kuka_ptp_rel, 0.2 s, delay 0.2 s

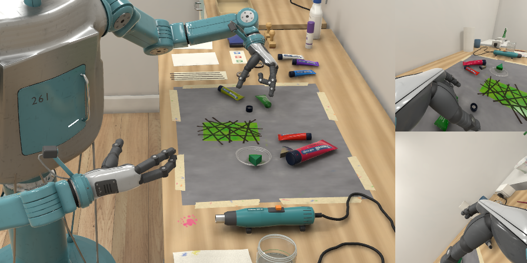R joints 36 21 -11 100 -77 54 -149, 542 -72 231, -26 96 11, 96 26 5, 96, tips 15 -12 123, 21 106 124, 4 106 125. L joints -14 48 58 80 100 -85 -18, 340 573 61, 11 -63 -77, -99 -17 0, 61, tips 15 5 124, 15 -98 125, 6 -44 74. Torso joints 188. Camera 1338 -826 904, -57 65 -50, 75 66 0

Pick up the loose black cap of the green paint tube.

L: PTP_REL {A1 -0.02, A2 -0.38, A3 -0.17, A4 0.24, A5 -0.15, A6 0.20, A7 -0.14}
L: GRIP(32.6)
L: SET_thumb({thumb_x 0.1, thumb_y -8.7, thumb_z 0.1})
L: SET_index({index_x 0.2, index_y 7.8, index_z 0.1})
